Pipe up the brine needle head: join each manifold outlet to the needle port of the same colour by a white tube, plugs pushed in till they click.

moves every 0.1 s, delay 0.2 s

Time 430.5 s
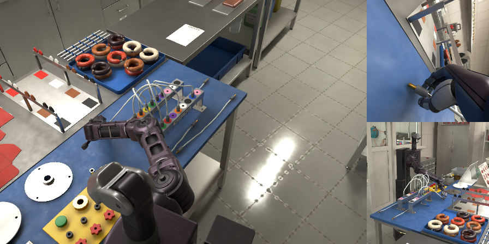C546 R413761486533587538441487580013t513526605i520552606m505552605r492534555l482533550e472700428

Rm500495500
Rm500494500
Rt501511497i499492498m500497498l501500499
Rt502518495i499489497m500496496r500500498l501500498
Rt501513496i499492497m500499497
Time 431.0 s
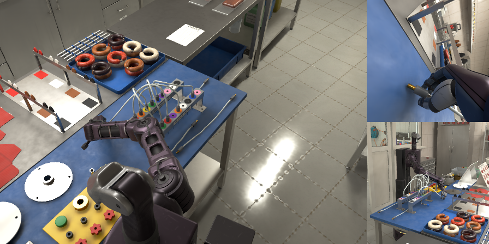C546 R413761486533587538441487580009t512526605i520551606m505544606r492534555l482533550e472700428

Ri499495498m500499499r500500497l501500498
Ri499496498l501500498
Rt501507498i499497499m500498499r500500498
Ri499496499r500500498l500500498
Rt501505498i500497499m500498499
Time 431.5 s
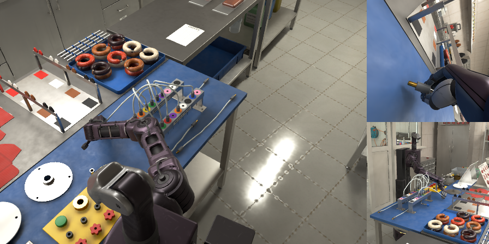C546 R413761486533587538441488580000t513536602i519544604m505542603r492533552l483533547e472700428

Rt500501499i500498499m500499500r499500500l500500501
Rt500498499i500501499m500501500r500500501
Rt500497500i500503500m500504500
Rt500495500i500505500m500506500
Rt499488501i500512501m500514501r500500502l500500501
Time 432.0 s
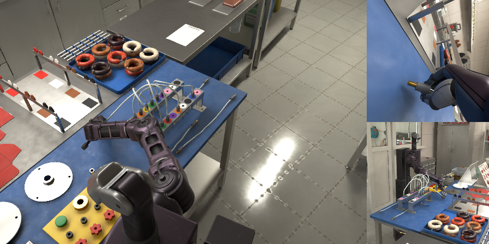C546 R413761486533587538441488580000t513535602i520544604m505542603r492533551l483533547e472700428

Rt500488502i500511501m500513502r500500503
Rt500491502i500509501l500500502
Rt500495501m500504501
Rm500502500r499500501
Rt500498500l500500501
